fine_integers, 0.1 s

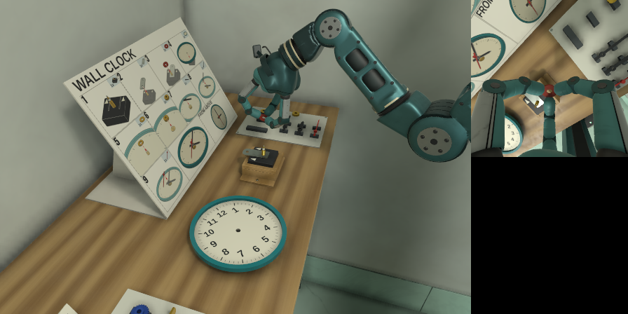R 460 350 956, 19 18 -96, -24 -95 -22, 18, tips 0 -17 136, 15 8 136, -15 9 136. Base. Camera -207 576 1354, 79 -19 -58, -24 -97 -2
45994,35007,95567,-29011,3859,-2522,1770,0,-1745,13591,1454,839,13621,-1489,860,13650,0,0,0

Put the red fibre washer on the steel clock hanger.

41682,36341,95115,-30648,2999,-655,287,0,-1476,13404,995,563,13336,-992,561,13346,-19,0,0
